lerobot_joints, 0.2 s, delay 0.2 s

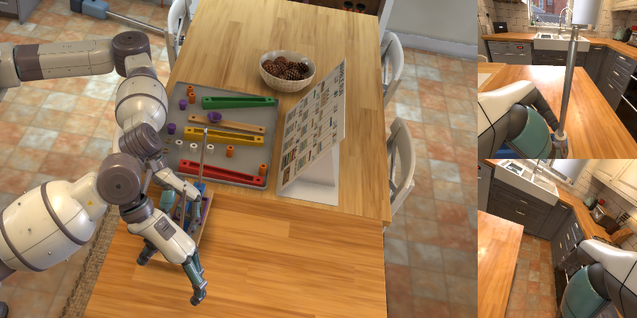R joints 143 66 -73 87 67 -98 43, 777 -553 288, 0 0 -100, 87 -50 0, 119, tips 21 -14 152, 30 130 154, 6 130 155. L joints 134 15 -89 98 57 -63 109, 779 -269 105, 4 -57 -82, -100 -8 0, 9, tips 22 -37 153, 23 -79 155, 9 -55 80. Torso joints 287. Base. Camera 816 -1385 1345, 6 75 -65, 99 3 12
{"right_j1.pos": 143.0, "right_j2.pos": 65.6, "right_j3.pos": -73.3, "right_j4.pos": 86.8, "right_j5.pos": 66.9, "right_j6.pos": -97.5, "right_j7.pos": 43.4, "right_grip.pos": 100, "right_thumb_x.pos": 21.3, "right_thumb_y.pos": -13.6, "right_thumb_z.pos": 151.9, "right_index_x.pos": 29.9, "right_index_y.pos": 129.6, "right_index_z.pos": 153.6, "right_middle_x.pos": 5.8, "right_middle_y.pos": 130.2, "right_middle_z.pos": 154.5, "left_j1.pos": 133.8, "left_j2.pos": 14.9, "left_j3.pos": -89.1, "left_j4.pos": 97.8, "left_j5.pos": 57.2, "left_j6.pos": -62.7, "left_j7.pos": 109.4, "left_grip.pos": 8, "left_thumb_x.pos": 22.1, "left_thumb_y.pos": -37.2, "left_thumb_z.pos": 153.1, "left_index_x.pos": 23.4, "left_index_y.pos": -78.7, "left_index_z.pos": 154.8, "left_middle_x.pos": 9.3, "left_middle_y.pos": -55.4, "left_middle_z.pos": 80.0, "t1.pos": 287.4, "forward.pos": 0.0, "left.pos": 0.0, "turn_left.pos": 0.0}

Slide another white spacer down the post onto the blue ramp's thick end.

{"right_j1.pos": 143.0, "right_j2.pos": 65.6, "right_j3.pos": -73.3, "right_j4.pos": 86.8, "right_j5.pos": 66.9, "right_j6.pos": -97.5, "right_j7.pos": 43.4, "right_grip.pos": 100, "right_thumb_x.pos": 21.2, "right_thumb_y.pos": -13.5, "right_thumb_z.pos": 151.9, "right_index_x.pos": 30.0, "right_index_y.pos": 129.5, "right_index_z.pos": 153.6, "right_middle_x.pos": 5.7, "right_middle_y.pos": 130.2, "right_middle_z.pos": 154.5, "left_j1.pos": 133.7, "left_j2.pos": 14.9, "left_j3.pos": -89.1, "left_j4.pos": 97.8, "left_j5.pos": 57.2, "left_j6.pos": -62.6, "left_j7.pos": 109.4, "left_grip.pos": 17, "left_thumb_x.pos": 22.1, "left_thumb_y.pos": -30.2, "left_thumb_z.pos": 153.1, "left_index_x.pos": 22.2, "left_index_y.pos": -86.1, "left_index_z.pos": 154.7, "left_middle_x.pos": 8.2, "left_middle_y.pos": -55.4, "left_middle_z.pos": 87.5, "t1.pos": 287.4, "forward.pos": -0.1, "left.pos": 0.0, "turn_left.pos": 0.0}
